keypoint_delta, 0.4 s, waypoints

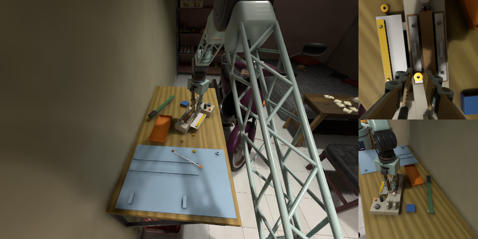R 123 666 842, 0 100 0, -73 0 69, 26. Camera 760, 0 68 74, 100 0 0

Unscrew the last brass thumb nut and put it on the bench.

R500500500473500486527500514
